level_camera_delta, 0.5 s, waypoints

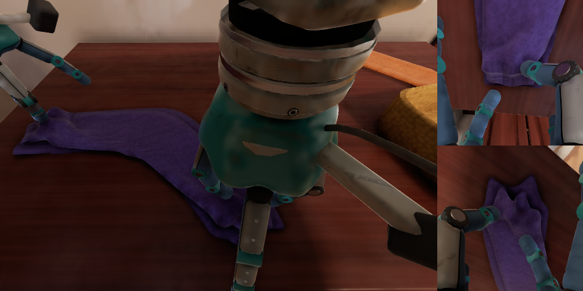R 31 183 87, 1 100 0, -98 1 18, 32, tips 0 -23 123, 81 0 119, 0 23 123, -81 0 119. L -260 179 214, 1 100 0, 80 0 -60, 33, tips 0 23 123, 79 0 120, 0 -24 123, -77 0 122. Base. Head 0 51. Camera 987, 0 78 63, 100 0 0

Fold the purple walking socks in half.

R506500490501570500501t500500500i500500500m500500500r500500500 L488488492500442500500i502500499m500500500r496500497 B499500500
